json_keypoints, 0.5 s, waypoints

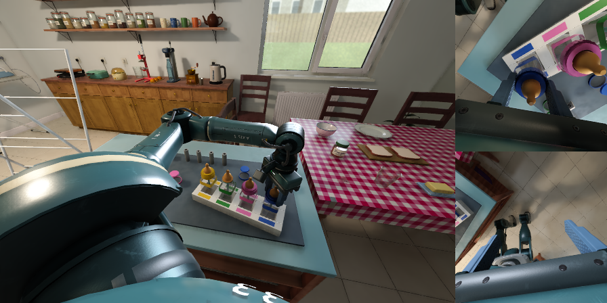R 393 -276 476, 0 0 -100, 0 -100 0, 110. L 409 186 137, 1 1 -100, 38 93 1, 50. Base. Head 46 36. Camera 90 63 531, 56 58 -59, 72 -69 0
{"right": {"points": [392.6, -276.2, 596.0, 392.6, -211.1, 476.0, 392.6, -341.1, 475.9]}, "left": {"points": [407.8, 184.9, 257.1, 421.8, 218.0, 137.4, 395.4, 153.4, 136.8]}, "base": [0.0, 0.0, 0.000], "head": [0.805, 0.629]}

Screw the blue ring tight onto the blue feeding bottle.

{"right": {"points": [392.6, -276.3, 596.0, 392.6, -211.2, 476.0, 392.6, -341.2, 475.9]}, "left": {"points": [408.4, 185.7, 256.0, 441.4, 191.2, 136.1, 376.3, 180.2, 135.9]}}
